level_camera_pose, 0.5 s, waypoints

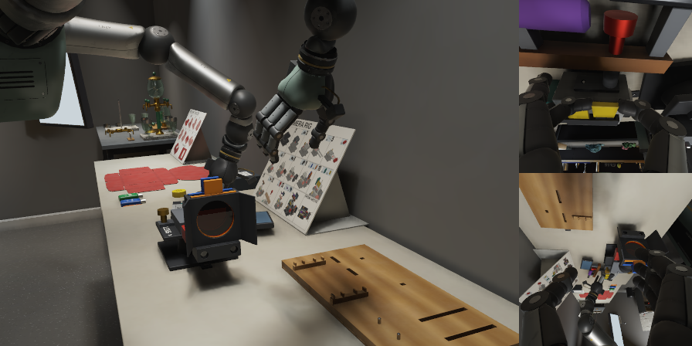R 52 128 822, -24 88 41, -86 0 -50, 80, tips 0 -50 145, 23 48 147, 0 48 147, -23 48 146. L -157 366 1258, -41 91 -8, 13 -3 -99, 27, tips 0 23 129, 23 -79 145, 0 -22 129, -23 -79 144. Base. Camera 406, -1 21 98, 100 5 0
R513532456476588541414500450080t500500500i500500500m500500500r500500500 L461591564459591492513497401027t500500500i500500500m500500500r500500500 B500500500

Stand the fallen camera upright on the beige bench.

R513532456477588540413500450080r500499500 L461591564460591491512496401014t500485493m500523488r500502501
